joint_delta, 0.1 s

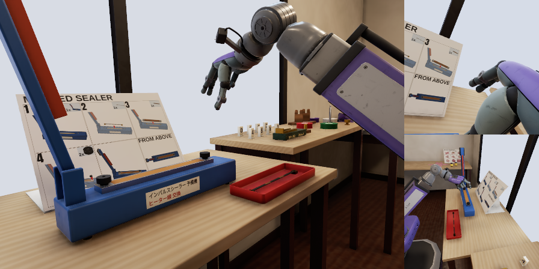R joints -20 131 20 -28 -75 41, 593 118 242, 45 9 -89, 83 -40 38, 79, tips 15 0 122, 24 94 122, 6 95 123, -8 31 78, -18 32 70. Torso joints 346. Base. Camera 111 574 236, 75 -65 -13, -66 -75 -4

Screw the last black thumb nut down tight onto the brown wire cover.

R501501499502506498501t500500500i500500500m500500500r500500500l500500501 B500500500
